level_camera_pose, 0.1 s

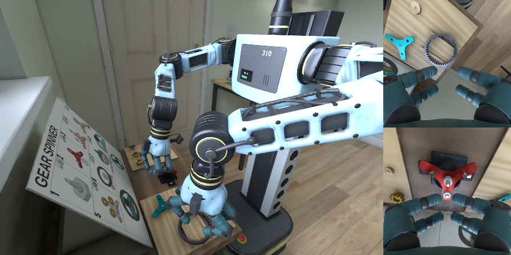R -112 410 464, -17 97 -15, 62 -1 -78, 15, tips 19 -16 110, 19 15 110, -19 14 108, -19 -14 108. L 27 363 256, -5 100 5, 89 6 -45, 29, tips 19 23 109, 19 -23 109, -19 -23 109, -19 23 109. Base. Camera 449, 1 46 89, 100 -3 0
R472603366483597485562499422015t500500500i500500500m500500500r500500500 L507591314495600505589506455029t500500500i500500500m500500500r500500500 B500500500

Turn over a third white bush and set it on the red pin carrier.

R472602366483597485562499422016m500501500r500499500 Li500499500
